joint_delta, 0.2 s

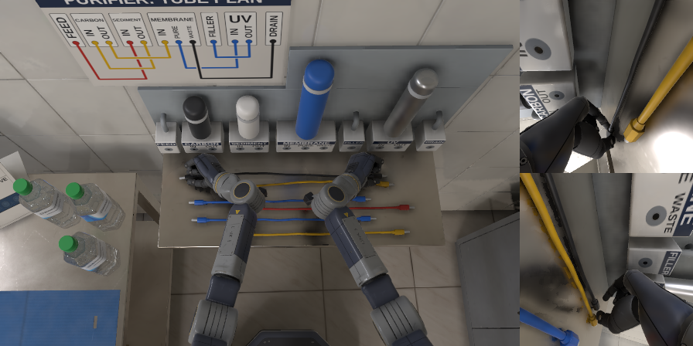R joints -11 41 -20 41 -49 -68 29, 651 -206 29, 1 -75 -66, 100 -4 5, 10, tips 15 29 125, 15 64 125, 6 43 75, -10 40 66, -22 39 60. L joints -4 40 -14 40 -53 -62 28, 650 295 13, -7 75 -66, -99 -14 -6, 4, tips 15 -34 124, 16 -61 125, 7 -43 70, -10 -41 62, -22 -40 56. Torso joints 698. Base. Camera 253 106 1212, 32 0 -95, 0 -100 0

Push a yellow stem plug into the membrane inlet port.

R516479495527505533468501t500500500i499500500m500500500r499500500l501500500 L500500501504504501490499t501499500i500501500m499500502r500500502l501500501 B500500500
